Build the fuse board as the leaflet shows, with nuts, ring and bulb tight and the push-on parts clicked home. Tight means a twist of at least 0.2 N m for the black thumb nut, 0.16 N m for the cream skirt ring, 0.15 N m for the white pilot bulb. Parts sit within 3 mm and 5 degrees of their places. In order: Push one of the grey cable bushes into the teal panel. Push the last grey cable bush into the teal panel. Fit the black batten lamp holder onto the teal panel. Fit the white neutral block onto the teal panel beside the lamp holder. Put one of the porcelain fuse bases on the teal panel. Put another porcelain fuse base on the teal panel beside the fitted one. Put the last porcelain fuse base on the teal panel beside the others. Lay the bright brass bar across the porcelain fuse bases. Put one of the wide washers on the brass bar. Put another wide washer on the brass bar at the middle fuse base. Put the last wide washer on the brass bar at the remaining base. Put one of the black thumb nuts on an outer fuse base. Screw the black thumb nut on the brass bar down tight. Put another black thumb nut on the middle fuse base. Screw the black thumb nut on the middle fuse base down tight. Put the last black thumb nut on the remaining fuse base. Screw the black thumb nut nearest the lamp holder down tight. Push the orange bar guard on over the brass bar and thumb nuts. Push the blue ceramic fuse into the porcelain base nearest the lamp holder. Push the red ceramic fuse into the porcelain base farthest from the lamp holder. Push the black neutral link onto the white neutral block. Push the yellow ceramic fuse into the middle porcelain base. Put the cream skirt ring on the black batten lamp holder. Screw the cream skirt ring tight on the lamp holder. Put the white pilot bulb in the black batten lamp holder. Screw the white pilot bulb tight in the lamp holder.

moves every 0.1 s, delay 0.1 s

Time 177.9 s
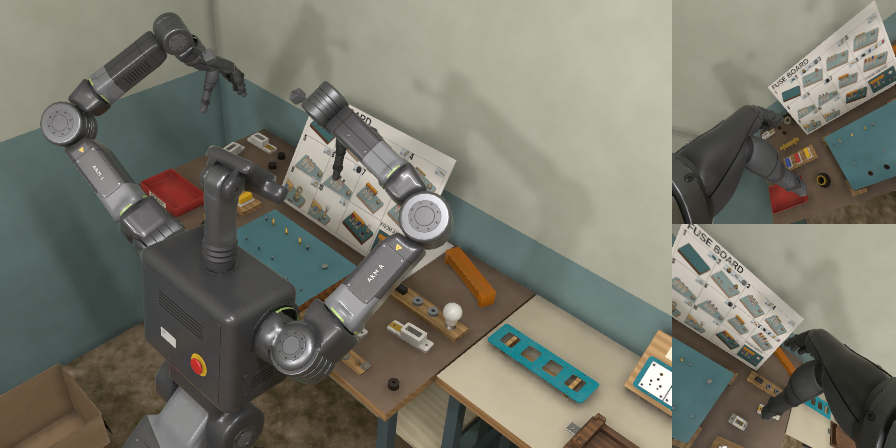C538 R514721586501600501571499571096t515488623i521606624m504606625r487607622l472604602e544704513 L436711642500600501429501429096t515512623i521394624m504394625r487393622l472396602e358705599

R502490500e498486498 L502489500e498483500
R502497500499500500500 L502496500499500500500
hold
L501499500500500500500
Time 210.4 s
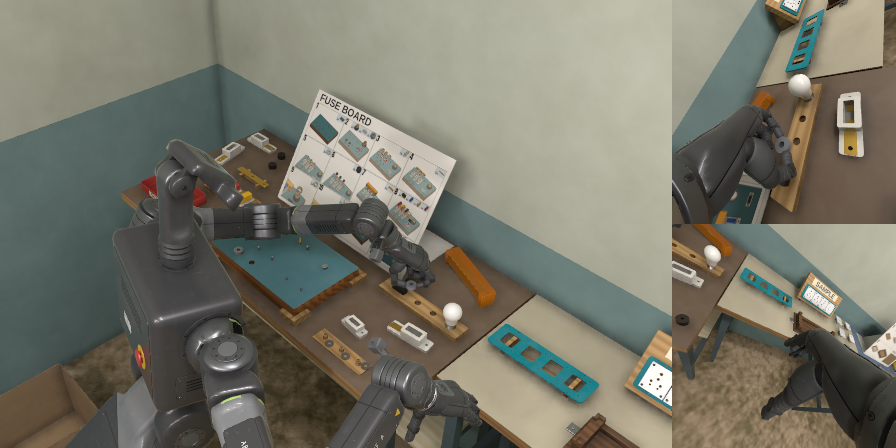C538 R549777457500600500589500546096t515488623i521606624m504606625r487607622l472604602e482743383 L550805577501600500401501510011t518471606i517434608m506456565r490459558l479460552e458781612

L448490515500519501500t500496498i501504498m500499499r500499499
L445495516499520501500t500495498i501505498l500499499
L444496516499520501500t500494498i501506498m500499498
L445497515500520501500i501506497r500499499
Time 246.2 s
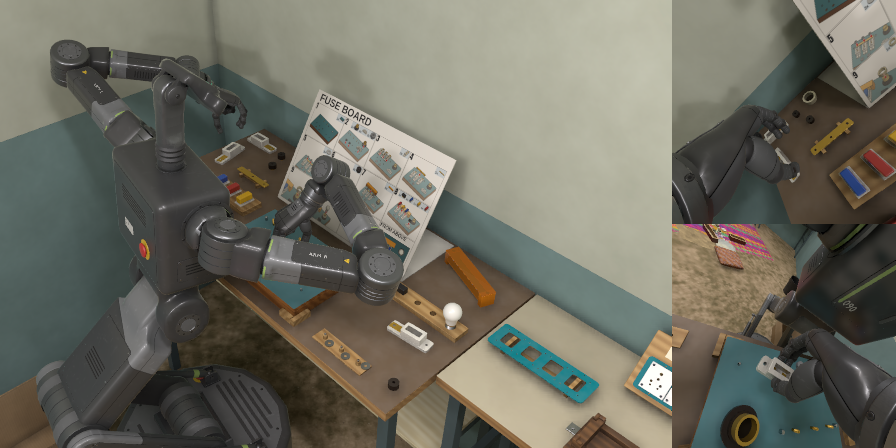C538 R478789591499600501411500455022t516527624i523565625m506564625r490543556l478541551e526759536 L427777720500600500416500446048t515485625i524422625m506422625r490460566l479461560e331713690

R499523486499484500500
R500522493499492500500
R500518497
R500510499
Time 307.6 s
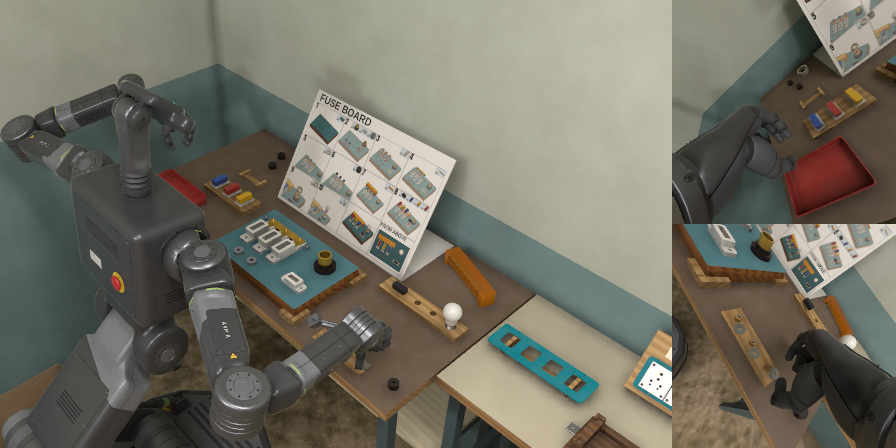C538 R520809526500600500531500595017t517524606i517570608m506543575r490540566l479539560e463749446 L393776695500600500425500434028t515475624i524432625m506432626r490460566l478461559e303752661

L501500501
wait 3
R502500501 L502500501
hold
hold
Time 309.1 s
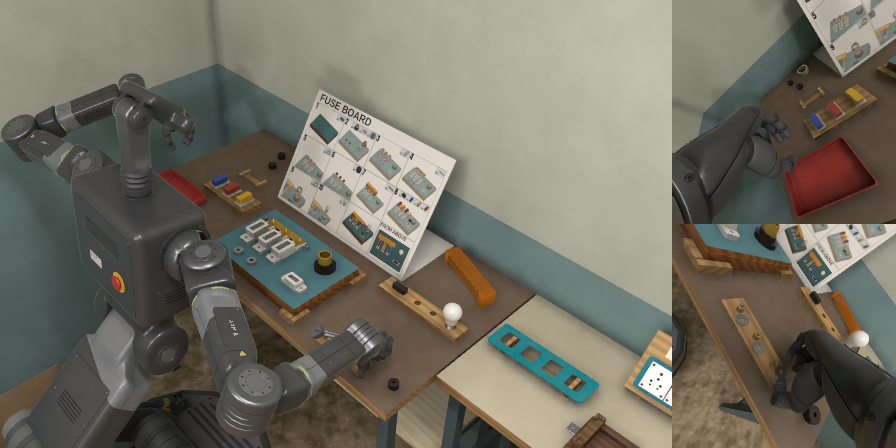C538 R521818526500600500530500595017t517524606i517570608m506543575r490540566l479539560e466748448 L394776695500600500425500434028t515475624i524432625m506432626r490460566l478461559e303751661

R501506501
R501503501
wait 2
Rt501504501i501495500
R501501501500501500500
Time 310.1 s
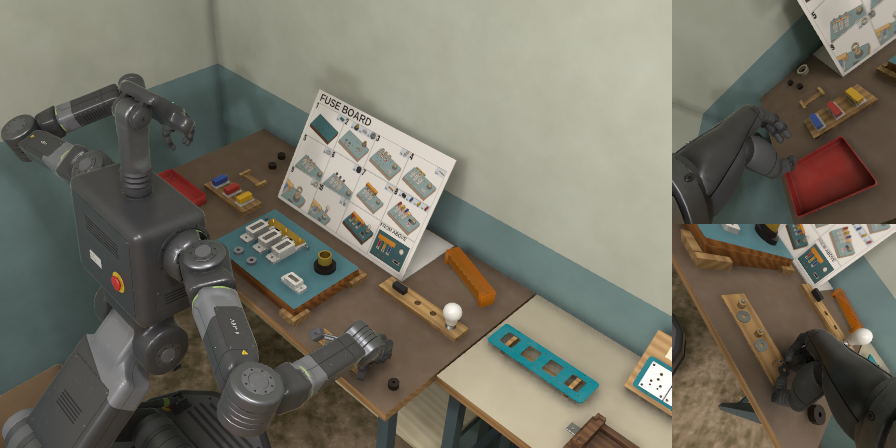C538 R521820526501600500531500595013t517528606i517569608m506543575r490540566l479539560e467748448 L394776695500600500425500434028t515475624i524432625m506432626r490460566l478461559e303751662

R500501501t500502501
Rt501502501
Rt501503500
hold
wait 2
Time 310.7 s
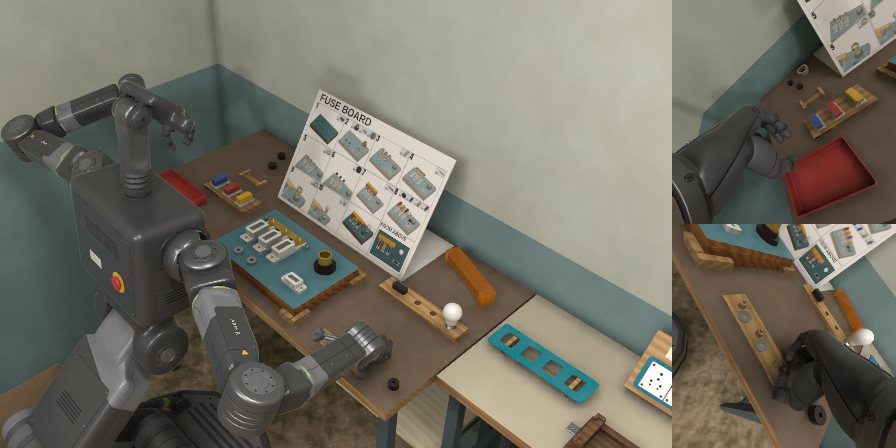C538 R521820526500600500530500595010t517531606i517569607m506543575r490540566l479539560e467748448 L394776695500600500425500434028t515475624i524432625m506432626r490460566l478461559e303751662

Rt500498501i500499500m500500499
Rt500501500i501495499m500500498r500500498l500501498
Rt500504498i501493497m500500497r500500497l501500497
Ri501493497m500500497r500500497l501501497
Rt500505498i501492497m500500497r500500497l501501497
R500499500t501503499i501494498m500500497r500500497
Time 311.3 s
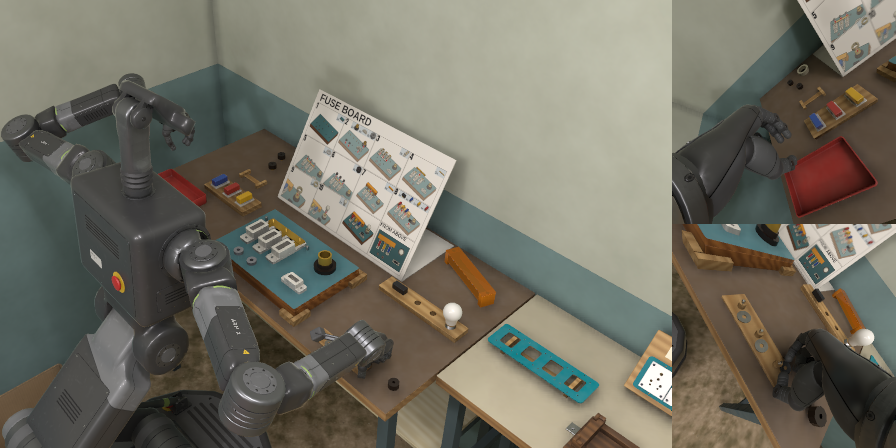C538 R521820527500600500530500595007t517533604i517567607m506543572r490540564l479539557e468748448 L394776696500600500425500434028t515475624i524432625m506432626r490460566l478461559e303751661

R500496499t501501500m500500497r500500497l500500498
R500492499500500500500i501495499m500500497r500500497l500500498
R499486499i501496499m500500497l500500498
R499480501t500504499i501497500m500500497r500501497l500501498
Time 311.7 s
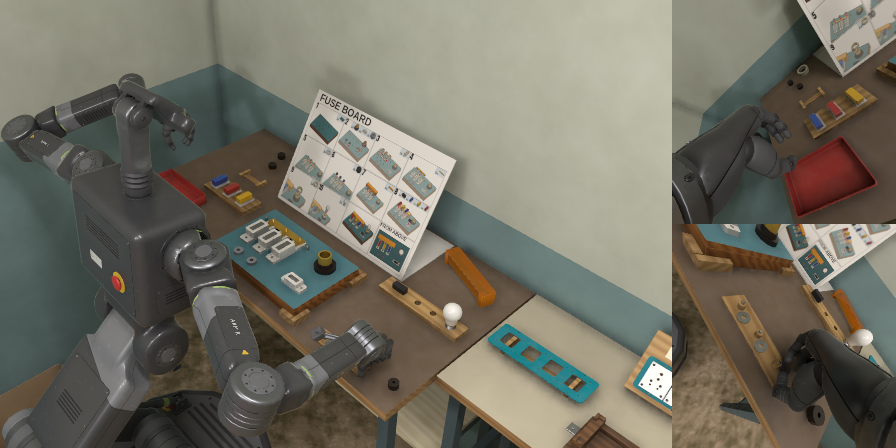C538 R521819526500600500530500595007t518533605i518566607m506544568r490540560l479540554e467748448 L394776695500600500425500434028t515475624i524432625m506432626r490460566l478461559e303751661

R498475506500498500500m500500497l500501498
R496472511500496500500i500497499m500501498
R492474519500494500500r500501499l500501499
R487478527500492500500e513502505
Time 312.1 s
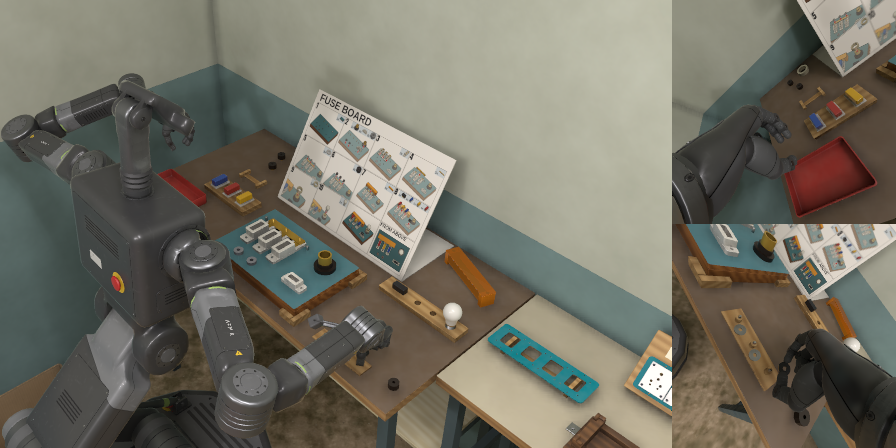C538 R520809528500600500527500596007t518533606i518565608m506544564r490541557l478541552e465747447 L394776695500600500425500434028t515475624i524432625m506432626r490460566l478461559e303751662

R483485534500489501500r499502500
R481490539500486500500
R480493542500486500500
R480495542500486500500l500500501
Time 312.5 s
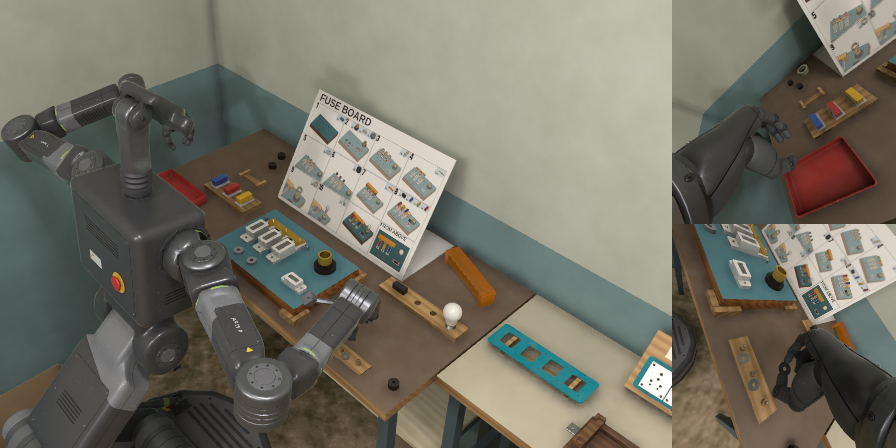C538 R513802541500600500513500599007t518533606i518565607m506544564r490543557l478542551e474747451 L394776695500600500425500434028t515475624i524432625m506432626r490460566l478461559e303751662

R480496541500486501500
R479496541500486501500
R479496541500486500500
R479495542501486500500
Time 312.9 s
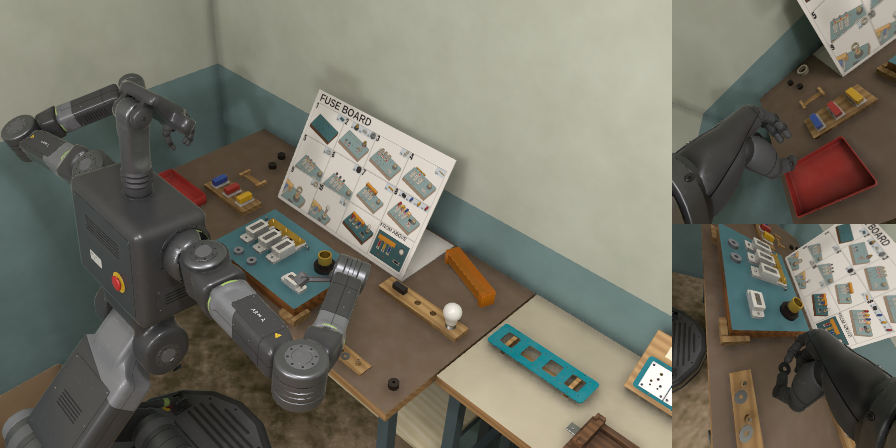C538 R505800558500600499493501600007t518533606i518565607m506544564r489543557l478542552e489745460 L394776695500600500425500434028t515475624i524432625m506432626r490460566l478461559e303751661

R480495541501486500500
R480496541501486500500e534495541
R479496541500486500500e533492546
R480495541500486500500e529494548
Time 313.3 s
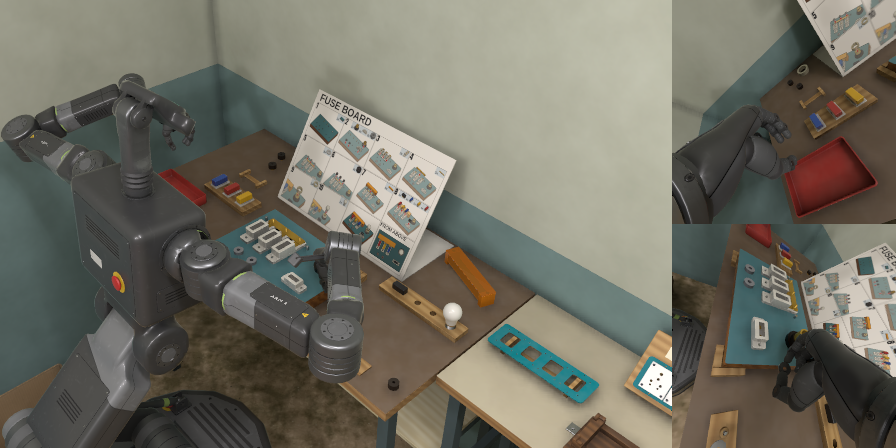C538 R496799575500600500472500596007t518533606i518565607m506544564r489543557l478542552e505744476 L394776696500600500425500434028t515475624i524432625m506432626r490460566l478461559e303751661

R480495540500486500500e525495551
R479496540501486500500e521495552
R479496540501487500500e518495552
R479495541500487501500
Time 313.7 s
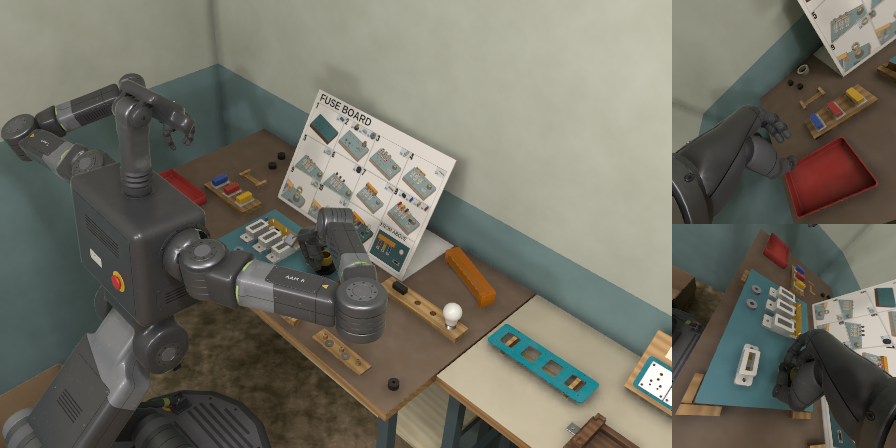C538 R488797592501600500454501589007t518533606i518565607m506544564r489543557l478542552e516742496 L394776696500600500425500434028t515475624i524432625m506432626r490460566l478461559e303751661

R480495540500486500500
R479495541501485500500
R479495540501486500500
R479496539501487500500e498499553
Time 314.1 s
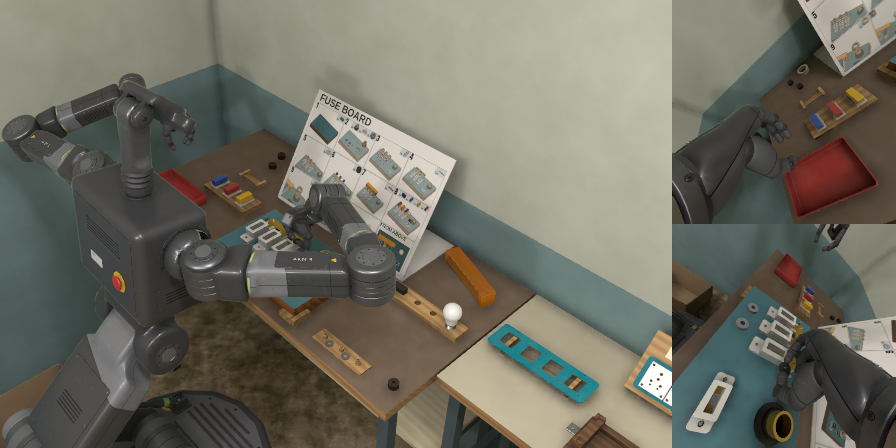C538 R479795609500600500437501577007t518533606i518565607m506544564r489543557l478542552e521741519 L394776696500600500425500434028t515475624i524432625m506432626r490460566l478461559e303752662

R479495540501486500500e495498552
R480496540501486500500
R480497540500486500500
R480499538500487500500
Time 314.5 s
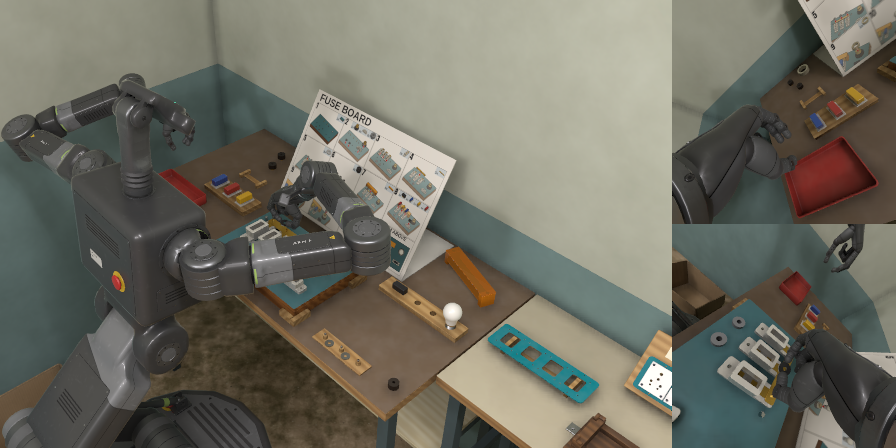C538 R471794627500600500423500563007t518533606i518565607m506544564r489543557l478542552e519741542 L394776696500600500425500434028t515475624i524432625m506432626r490460566l478461559e303751661

R482503533501488500500
R485509527501491500500e485508534
R491515517501494500500e489508523
R496518508501497500500
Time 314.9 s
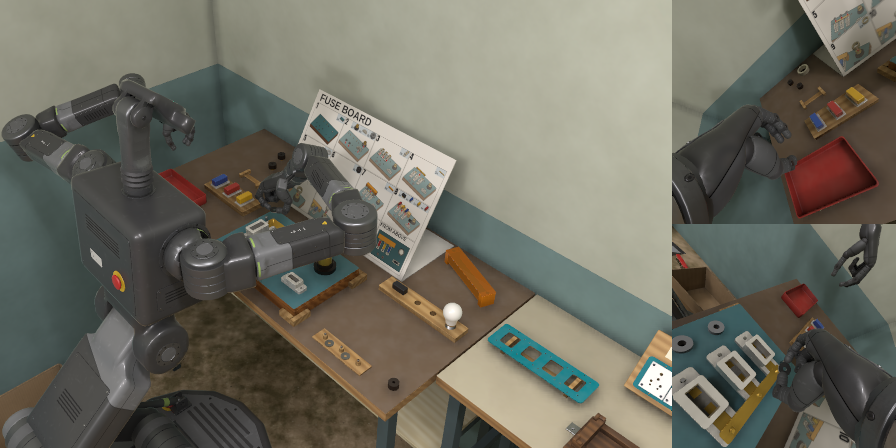C538 R463796641500600500413500549007t518533606i518565607m506544564r489543557l478542552e513744560 L394776696500600500425500434028t515475624i524432625m506432626r490460566l478461559e303751662

R499518502
R500513500
R500507499
hold
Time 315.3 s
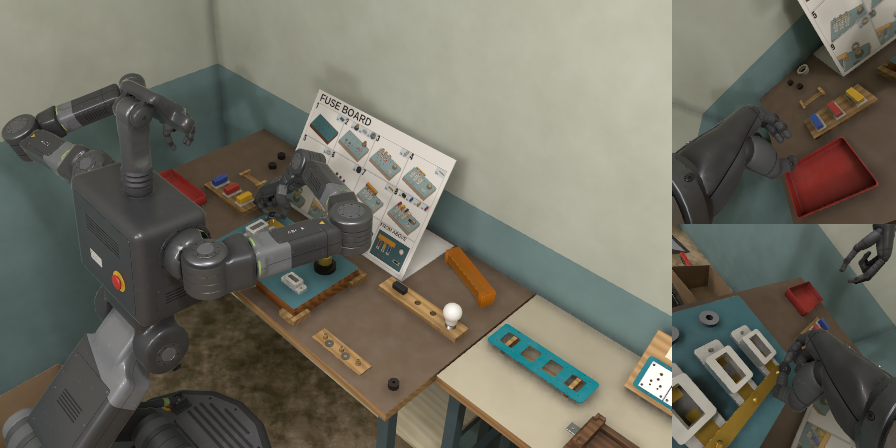C538 R462803644500600500412500547007t518533606i518565607m506544564r489543557l478542552e512748563 L394776696500600500425500434028t515475624i524432625m506432626r490460566l478461559e303751662

hold
hold
hold
R500499499
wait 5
R500498498
hold
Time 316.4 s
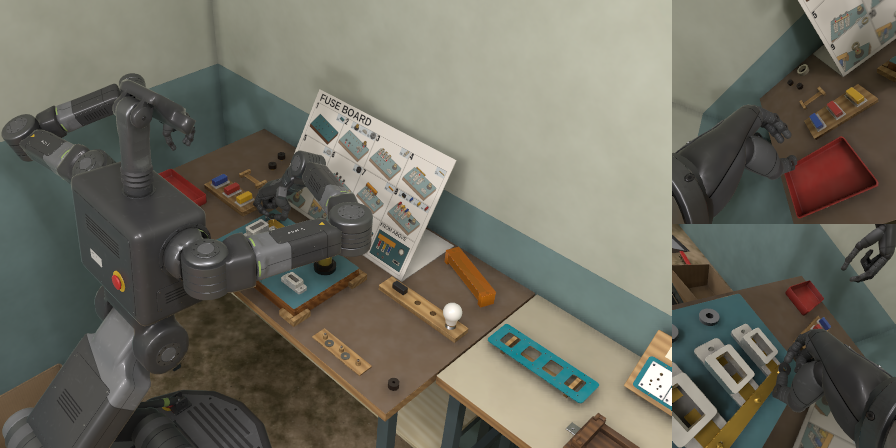C538 R462803644500600501412500547007t518533606i518565607m506544564r489543557l478542552e512749563 L394776696500600500425500434028t515475624i524432625m506432626r490460566l478461559e303751662

R500498498
hold
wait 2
R501502500
R502504501
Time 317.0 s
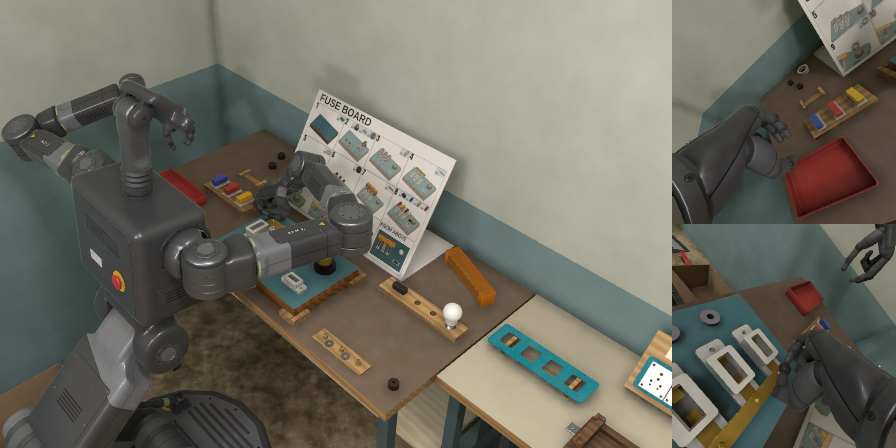C538 R462803643500600501412500547007t518533606i518565607m506544564r489543557l478542552e512749562 L394776696500600500425500434028t515475624i524432625m506432626r490460566l478461559e303751662

R502504501
hold
hold
hold
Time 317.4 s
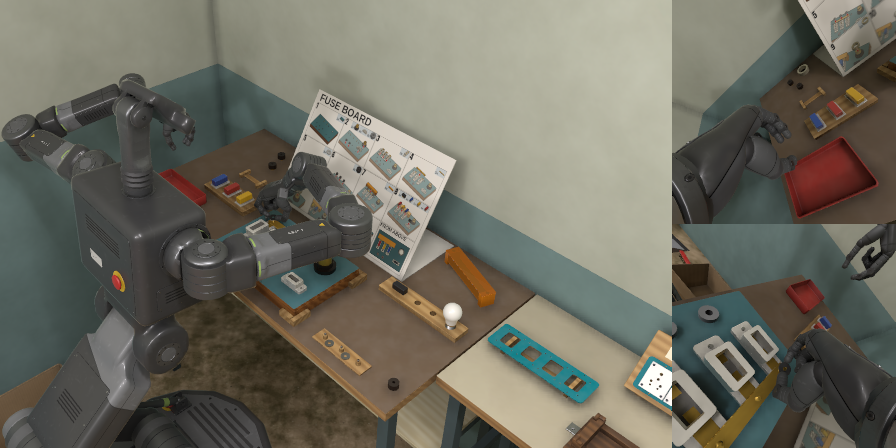C538 R463805644500600501412500547007t518533606i518565607m506544564r489543557l478542552e512750563 L394776696500600500425500434028t515475624i524432625m506432626r490460566l478461559e303751662

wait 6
R500501499
R500502499
R500503499
R500503499
R500503499
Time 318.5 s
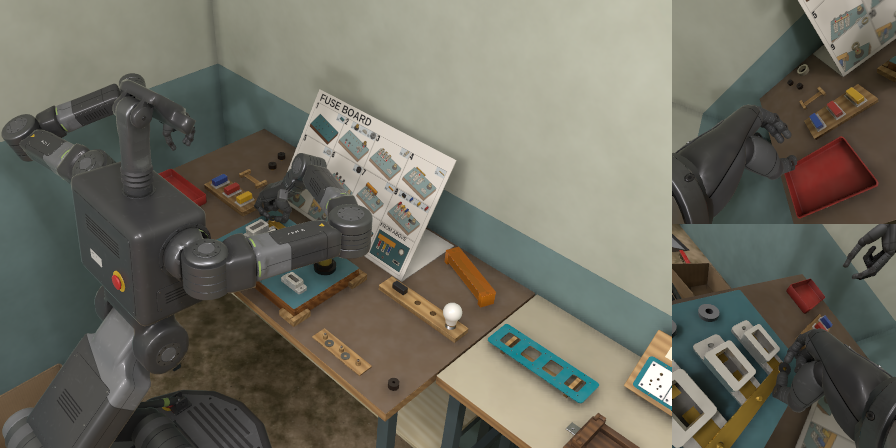C538 R463806644500600501412500547007t518533606i518565607m506544564r489543557l478542552e512750563 L394776696500600500425500434028t515475624i524432625m506432626r490460566l478461559e303751662

R500503499
R500503499t499504498i500498500
R500502499
hold
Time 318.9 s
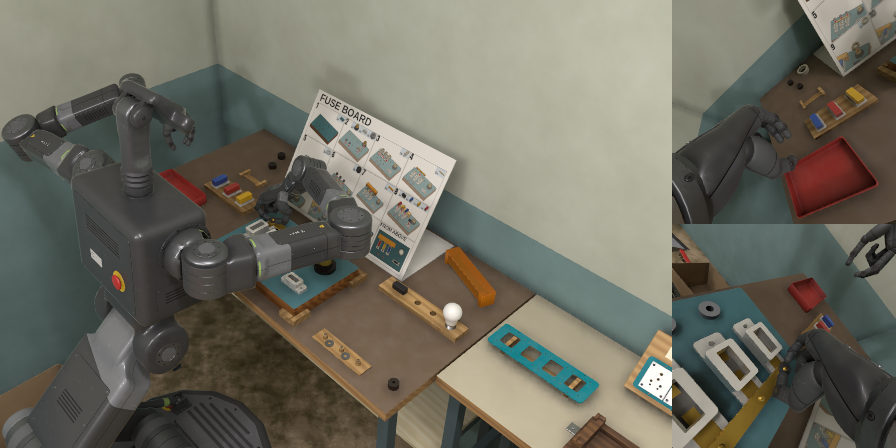C538 R463807644500600500412500547007t518533606i517565608m506544564r489543557l478542552e511751563 L394776696500600500425500434028t515475624i524432625m506432626r490460566l478461559e303751662

hold
Rt500503498
R500499500500501500500t500501500i500499500
R500499500500500500500t500499500i500501500
Rt500499500i500502500
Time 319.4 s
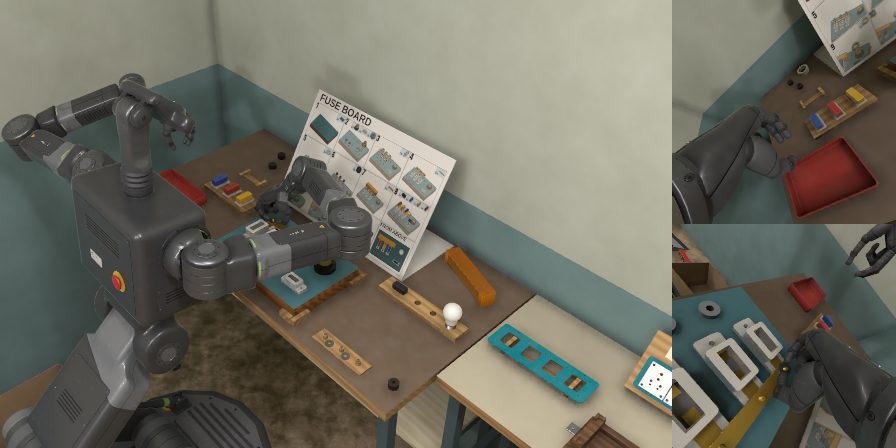C538 R463807644500600501412500547007t517533606i517565608m506544564r489543557l478542552e511751563 L394776696500600500425500434028t515475624i524432625m506432626r490460566l478461559e303751661

R500499499500499500500t500498500i500503500
Rt500495501m500500502r500499502l500499501
hold
Rt500497500
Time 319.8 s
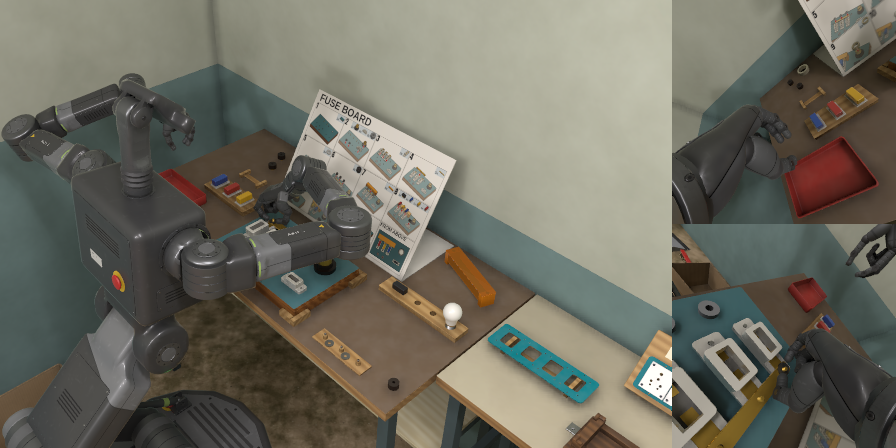C538 R463807644500600500411500547011t517530606i517568608m506544564r490543558l478542552e511751563 L394776696500600500425500434028t515475624i524432625m506432626r490460566l478461559e303751661

Rm500499504r500500502l501499502
R500494498t500499500m500499505l501498503
R501484498r500500502
R503473494t500499500m500500503r500500502l501499502e503483496
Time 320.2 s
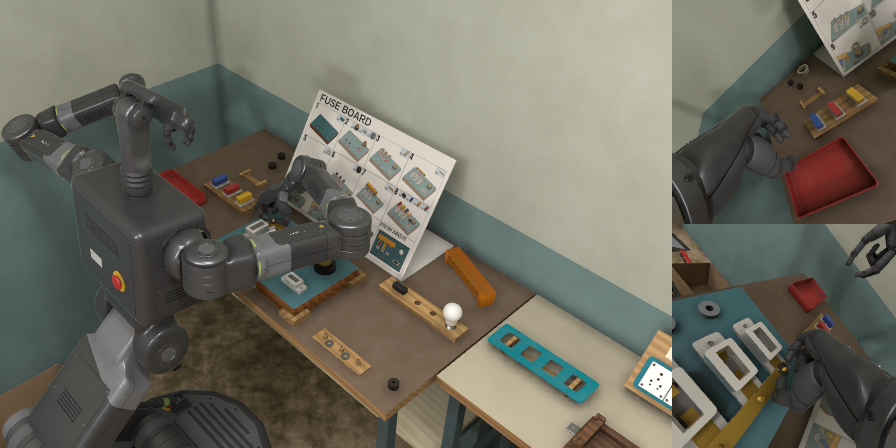C538 R462807644500600500411500547013t517527606i517568608m506543569r490542560l478540555e511751563 L394776696500600500425500434028t515475624i524432625m506432626r490460566l478461559e303751662

R505468487500499500500t500499500m500500503r500500502l501500502e506480490
R510471476500497500500t500498500i500502500m500500503r500500502e510484481
R516479464500496500500r500500502l500500502e514491469
R520488455500495500500l500500502e515497461
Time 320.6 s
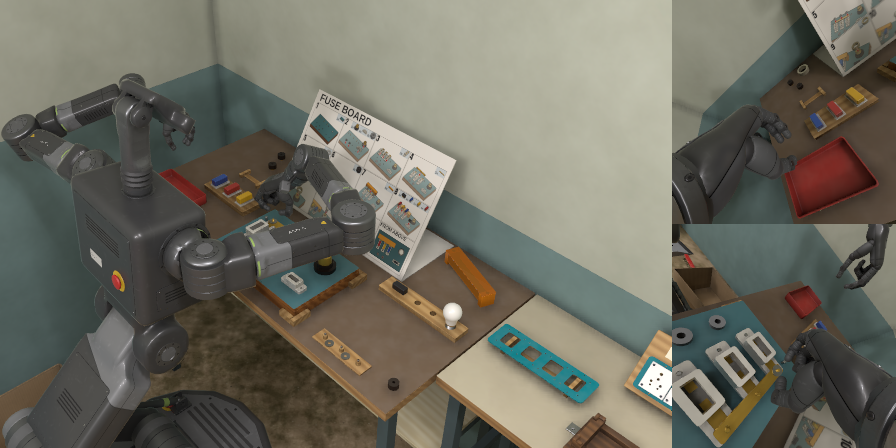C538 R464797641500600501411500546014t517526606i517568608m506543572r490542563l479539557e514745558 L394776696500600500425500434028t515475624i524432625m506432626r490460566l478461559e303751662

R521495450499494500500m500500501e514501456
R522501449499494501500r500499501e512503454
R522503449499494501500e509503453
R522503449499494500500
